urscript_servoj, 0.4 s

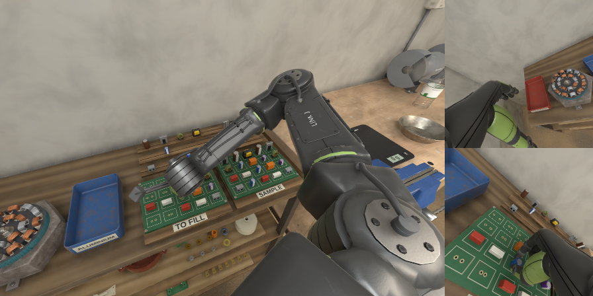R joints 93 46 -117 127 41 -81 111, 423 -185 31, -2 -2 -100, 95 -31 -1, 2, tips 16 35 124, 16 58 125, 7 45 63, -10 43 56, -22 42 51. L joints -11 118 27 104 104 -63 28, 460 373 330, 0 0 -100, -100 0 0, 96, tips 15 12 123, 21 -106 124, 4 -106 125, -13 -107 122, -28 -104 102. Torso joints 434. Base. Head -42 43. Camera 81 -53 547, 55 -48 -68, -66 -75 0
servoj([1.6303, 0.7951, -2.0440, 2.2250, 0.7093, -1.4142, 1.9366]) # right
rq_move(251) # right
set_thumb([0.016, 0.035, 0.124]) # right
set_index([0.016, 0.058, 0.125]) # right
set_middle([0.007, 0.045, 0.063]) # right
set_ring([-0.010, 0.043, 0.056]) # right
set_little([-0.022, 0.042, 0.051]) # right
servoj([-0.1842, 2.0651, 0.4719, 1.8178, 1.8165, -1.1003, 0.4967]) # left
rq_move(0) # left
set_thumb([0.015, 0.012, 0.123]) # left
set_index([0.021, -0.106, 0.124]) # left
set_middle([0.004, -0.106, 0.125]) # left
set_ring([-0.013, -0.107, 0.122]) # left
set_little([-0.028, -0.104, 0.102]) # left
set_torso([0.434])
set_base([0.000, 0.000, 0.0000])
set_head([-0.7248, 0.7556])

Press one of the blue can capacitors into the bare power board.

servoj([1.6318, 0.7944, -2.0584, 2.2209, 0.7116, -1.4055, 1.9396]) # right
rq_move(255) # right
set_thumb([0.020, 0.068, 0.108]) # right
set_index([0.023, 0.024, 0.106]) # right
set_middle([0.006, 0.044, 0.063]) # right
set_little([-0.022, 0.042, 0.052]) # right
servoj([-0.1865, 2.0703, 0.4754, 1.8127, 1.8217, -1.1017, 0.4945]) # left
set_torso([0.433])
set_base([0.000, 0.000, 0.0002])
